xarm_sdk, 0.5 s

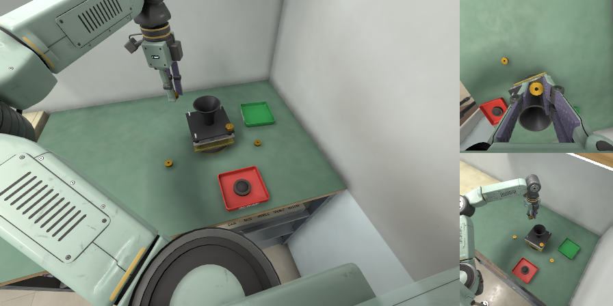R 732 16 202, 0 0 -100, 94 -35 0, 24. Base. Head -15 52. Camera 229 -20 520, 60 -16 -79, -26 -96 0
arm.set_servo_cartesian([732.0, 15.5, 201.6, -179.9, 0.0, 69.7])
arm.set_gripper_position(168)
base.move(0.0, 0.0, 0.0)
head.move(-15.2, 51.9)

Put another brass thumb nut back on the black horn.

arm.set_servo_cartesian([748.4, -18.1, 203.6, -180.2, 0.1, 105.1])
arm.set_gripper_position(107)
base.move(-0.1, 0.0, 0.0)
